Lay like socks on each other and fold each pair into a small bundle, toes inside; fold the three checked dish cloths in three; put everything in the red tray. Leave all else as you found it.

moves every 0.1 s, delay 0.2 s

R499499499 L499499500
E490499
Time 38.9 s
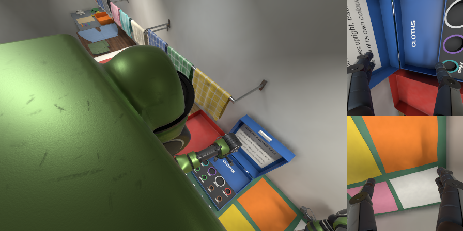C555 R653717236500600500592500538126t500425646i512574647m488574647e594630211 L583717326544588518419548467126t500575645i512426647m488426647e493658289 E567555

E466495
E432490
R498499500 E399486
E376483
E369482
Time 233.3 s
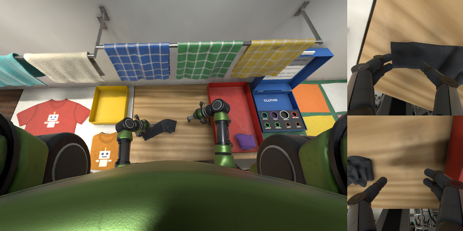C569 R539714324491600500600509499078t500452646i512548646m488547647e556653238 L454725310499600500589501545052t500536645i512466647m488466647e450649219 E500569

L501510500
L501514500
L502515499500500501500
L502515499
L502514499
L501510500
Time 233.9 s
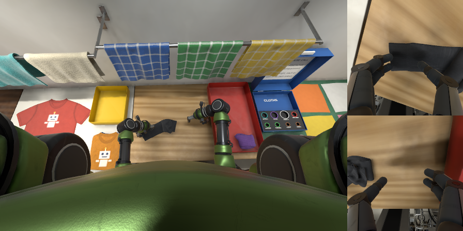C569 R539714324491600500600509499078t500452646i512548646m488547647e556653238 L455730310498600499589502545052t500536645i512466647m488466647e449649220 E500569

hold
hold
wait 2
L500500499
L500502499
L500503499
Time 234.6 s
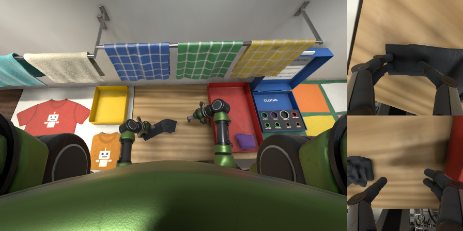C569 R539714324491600500600509499078t500452646i512548646m488547647e556653238 L455734310498600499589502545052t500536645i512466647m488466647e449650221 E500569

L500503499
L500503499
L500503499
L500503499
hold
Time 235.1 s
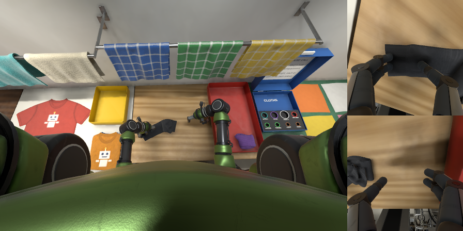C569 R539714324491600500600509499078t500452646i512548646m488547647e556653238 L455735310498600500589502545052t500535645i512466647m488466647e449650221 E500569

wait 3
Lt500497500i500503500m500503500
L501502500t500489499i500508499m500508499
Lt500482496i500514497m500514497
L502502500t500480495i500516497m500516497
Lt500483495i500514497m500515497
L502501501t500492499i500508499m500508499
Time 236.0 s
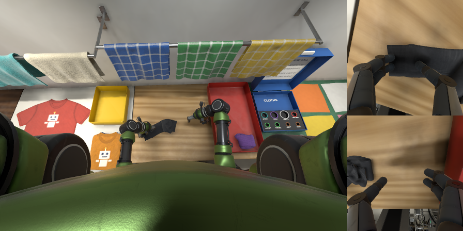C569 R539714324491600500600509499078t500452646i512548646m488547647e555653238 L456735310498600500589502545037t500527644i512472646m488472646e448650222 E500569

L502501501t500499501i500503500m500503500
L502501501t500507503i500496502m500496502
L502501500t500510504i500493503m500493503
L502502500t500511504i500492503m500492503
L502503500t500507504i500495503m500495503
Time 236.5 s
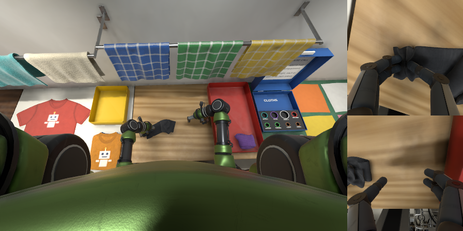C569 R539714324491600500600509499078t500452646i512548646m488547647e556653238 L456736311498600499589502545012t500514641i512484644m488484644e448650222 E500569

L502503500t500507503m500496502
L502503500t500502502i500500501m500500501
L502504500t500493498i500507498m500507498
L502503501t500486495i500514496m500513496
L502502501t500484493i500515495m500514495
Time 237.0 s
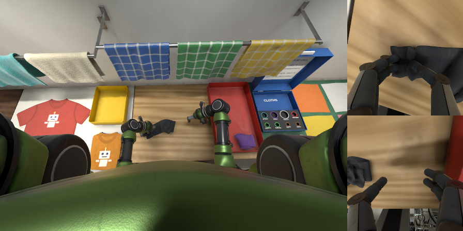C569 R539714324491600500600509499078t500452646i512548646m488547647e555653238 L457735311498600500589502545023t500519644i512479647m488479646e447650223 E500569

L502501501t500488495i500511496m500511497
L502501500t500492498i500508498m500508499
L502501500
L502502500t500493498i500507498m500507498
L502502500t500491496i500509497m500509497
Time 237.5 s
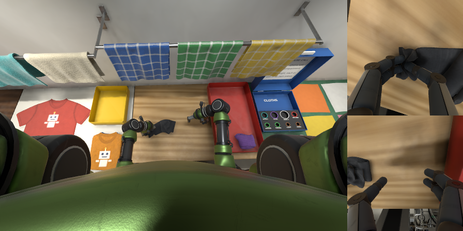C569 R539714324491600500600509499078t500452646i512548646m488547647e556653238 L458736312498600499589502545000t500507640i512491643m488491643e447650223 E500569

L502502500t500491496
L502502500
L503502500
Li500509497m500509497
hold
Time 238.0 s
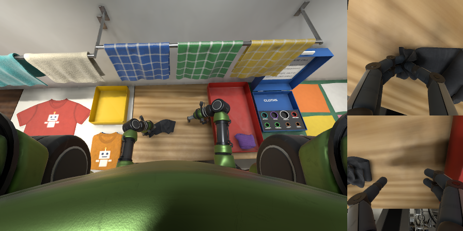C569 R539714324491600500600509499078t500452646i512548646m488547647e556653238 L459736312498600499589502545000t500506641i512491644m488491644e446650223 E500569

hold
hold
Lt500490496
hold
L500503499
Li500510496m500510496
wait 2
L501494500500500499500
L501488500
L502482501500501498500
L502480501500502498500t500490495
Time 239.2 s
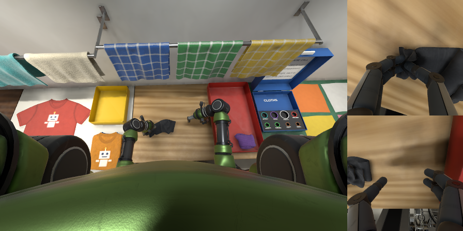C569 R539714324491600500600509499078t500452646i512548646m488547647e556653238 L460735312498600499589502545000t500506642i512492644m488491644e446650224 E500569

L505480503500503498500m500510496
L508481504500505499500
L511481505500506500500
L512482506500507500500
L513482506500507500500i500510496
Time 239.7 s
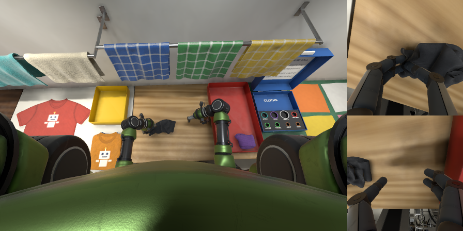C569 R539714324491600500600509499078t500452646i512548646m488547647e556653238 L461727313500600499591500542000t500506642i512492644m488492644e446650223 E500569

L513483506500507500500
L514486505500507500500
L515489505500507499500t500489495
L515492505500507499500
L515493504500507499500
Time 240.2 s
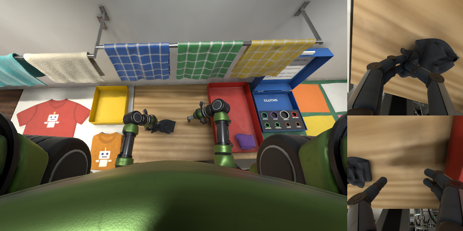C569 R539714324491600500600509499078t500452646i512548646m488547647e556653238 L467720316500600499595500532000t500506642i512492645m488492644e444651225 E500569

L515493504500507500500
L516493505500507500500
L516493505500507500500
L516494504500507500500
L516497504500507499500
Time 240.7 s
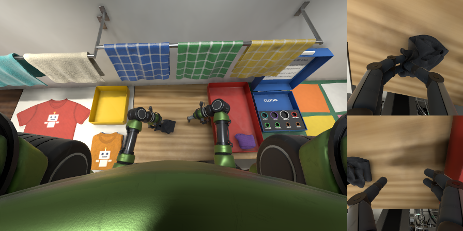C569 R539714324491600500600509499078t500452646i512548646m488547647e556653238 L473717318500600500598500522000t500506642i512492645m488492645e443652230 E500569

L516501504500507499500
L516503503500507499500
L517504504500507500500
L517504504500507500500
L517505503500507500500
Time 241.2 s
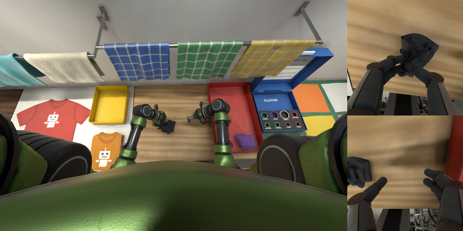C569 R539714324491600500600509499078t500452646i512548646m488547647e555653238 L480716320500600499599500512000t500506642i512492645m488492645e442653235 E500569

L516506503501506500500
L515508502500505500500
L514509502500504500500
L514510502500504499500
L514510501
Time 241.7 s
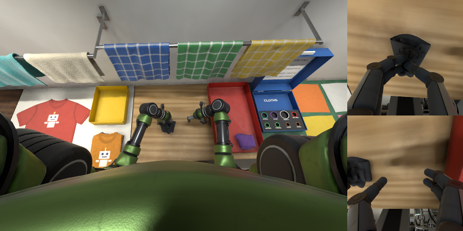C569 R539714324491600500600509499078t500452646i512548646m488547647e555653238 L488719322500600499600500502000t500506642i512492645m488492645e443654240 E500569

L513509501501503499500
L509506500
L504503500500502500500
hold
hold
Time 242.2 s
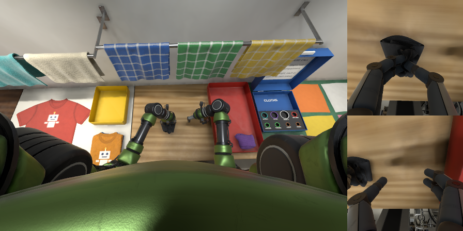C569 R539714324491600500600509499078t500452646i512548646m488547647e555653238 L493723323501600500600499497000t500506642i512492645m488492645e444654244 E500569

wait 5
L501500499t500490495
Lt500491496i500509497m500509497
L502500499t500495498i500505498m500505498
L502500499t500505502i500497501m500497501
L502500499t500511503i500492501m500492501
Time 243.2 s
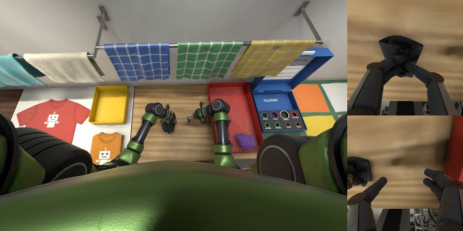C569 R539714324491600500600509499078t500452646i512548646m488547647e555653238 L494723323500600499600499496000t500506642i512492645m488492645e444654245 E500569

Lt500511503m500492501
L501500499t500511502i500491501m500491501
L502500499t500506501
L506500499
L509501499
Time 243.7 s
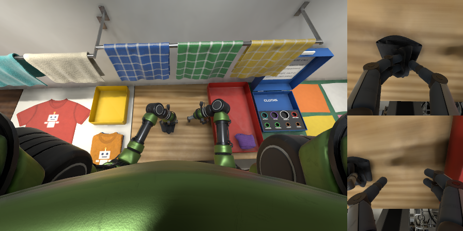C569 R539714324491600500600509499078t500452646i512548646m488547647e555653238 L494723323500600499600500496016t500517645i512484646m488484646e444654245 E500569

L512501499
L513501499
L514500499
L513500499
L513500499
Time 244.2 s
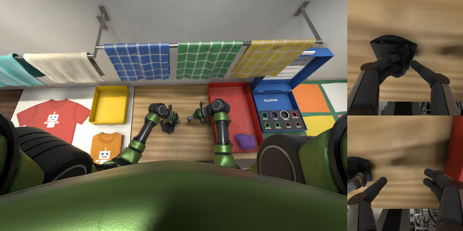C569 R539714324491600500600509499078t500452646i512548646m488547647e555653238 L498724323500600499600500496022t500520646i512481647m488481646e445654247 E500569

L512500499t500501500i500499500m500499500
L509495499
L504490499t500501500
L501486499t500501500
L500485499i500499500
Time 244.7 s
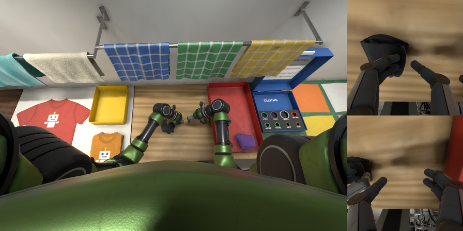C569 R539714324491600500600509499078t500452646i512548646m488547647e555653238 L504724323500600499600500496024t500521646i512480647m488480647e446654249 E500569

L500484500
L500484499t500501500m500499500
L499484499
L499486499
L499490499
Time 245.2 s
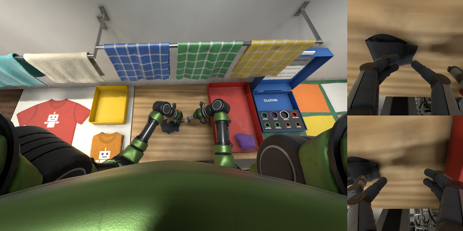C569 R539714324491600500600509499078t500452646i512548646m488547647e555653238 L504718323501600499600499496025t500522646i512479647m488480647e445654248 E500569

hold
L500498499
hold
hold
R493499499t500497499i500502500m500504499 L487497499500499500500
R486499499500500499500t500495499i500504500m500505499 L475494499501497501500
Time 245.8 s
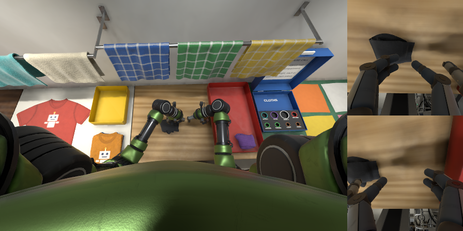C569 R539714324491600500600509499078t500452646i512548646m488547647e555653238 L504714323500600499600499496026t500522646i512479647m488479647e445654248 E500569

R481499498500500498500t500493500i500506501m500507500 L464491499501496501500
R479499498t500497500i500503500m500503500 L462491498501496500500
R479499498501500498500t500494500i500506500m500506500 L461491498500496500500
R479500498t500496500m500504500 L462491498500496500500
R480500498501500498500t500493500i500508500m500507500 L462491499500496501500
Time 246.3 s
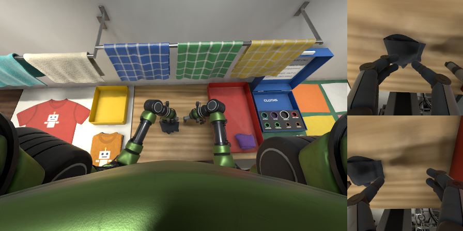C569 R533714323493600500600507499090t500446645i512553647m488553647e556653237 L492711323500600500600500501026t500522646i512479647m488479647e443654243 E500569

R480500498t500497500i500504500m500503500 L463491499500496501500
R480499498500500498500t500493500i500507500m500507500 L462491499500496501500
R479499498t500496500i500504500m500504500 L462491498500496501500
R475500498t500494500i500506500m500507500 L463492497
R471501498500500499500t500496500 L465493495500497501500
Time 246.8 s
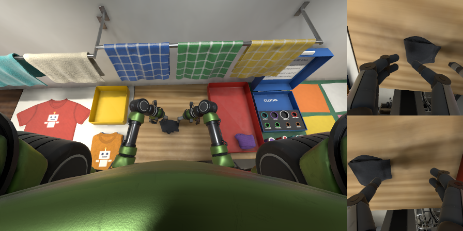C569 R524714323496600500600504499106t500438646i512562647m488561647e558653238 L476707323500600500600500507026t500522646i512479647m488479647e443653237 E500569

R468502498t500495500i500505500m500505500 L466494493500497500500
R467502498t500496500i500504500m500504500 L466494493500497500500
R466502498500500499500t500496500i500503500m500503500 L466494493500497500500
R467502498t500496500i500504500m500504500 L466494493500497501500
R467502498 L466494493500497501500
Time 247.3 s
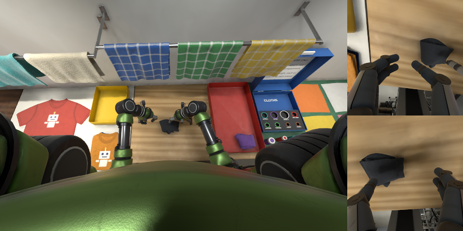C569 R511715323498600500600502499121t500430645i512569647m488569647e559654241 L461705321500600500599499511026t500522646i512479647m488479647e446653233 E500569

R467502498501500500500t500496500i500504500m500504500 L465494493500497501500
R467502498501500499500 L465493493500497501500
R469502498 L468494493500497501500
R478502498 L478496495
hold
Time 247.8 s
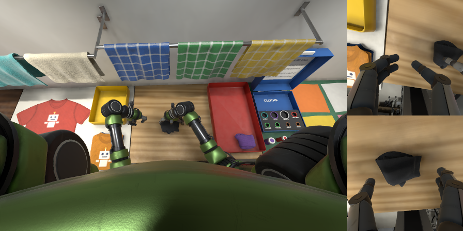C569 R497716322500600501600500500126t500425645i512574647m488574646e557654247 L446702318500600500599500516026t500522646i512479647m488479647e450652232 E500569

L497499499
hold
R501499499
hold
hold
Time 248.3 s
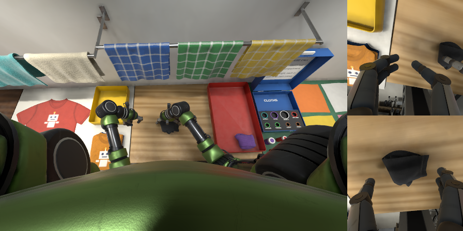C569 R492716322500600501600500499126t500424645i512574647m488574647e556654249 L441701318499600500599500517026t500522646i512479647m488479647e451652233 E500569

R502507498
R504514498
R506520497
R506521497
R504521497
R502521498
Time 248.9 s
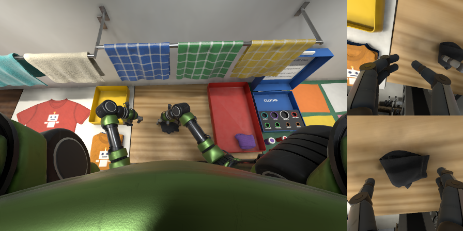C569 R493720322500600500600500499126t500424645i512574647m488574647e556654249 L441701318499600500599501517026t500522646i512479647m488479647e451652233 E500569

R501521499
R500520500500500500500
R500521499
R500519499
R500514499
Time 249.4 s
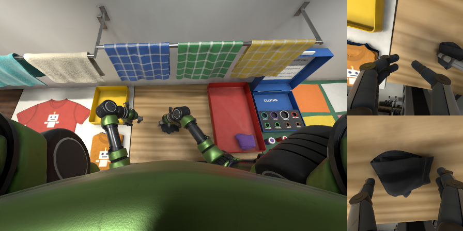C569 R494730321500600500600500500126t500424645i512574647m488574647e556654249 L441701318499600500599501517026t500522646i512479647m488479647e451652233 E500569

hold
hold
hold
R501499499
hold
